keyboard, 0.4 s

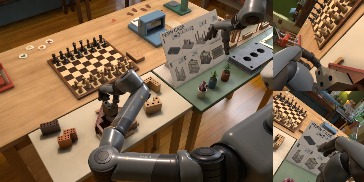R 332 623 896, -1 100 1, -48 -1 88, 96, tips 17 -13 122, 29 106 123, 6 107 125, -18 107 121. L -144 851 768, -26 94 -22, 70 3 -71, 31, tips 17 -13 124, 26 -77 125, 6 -45 63, -14 -42 56. Base. Camera 1761, -1 71 71, 100 1 0

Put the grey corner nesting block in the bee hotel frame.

L> f15 w1 i1 l2 x16
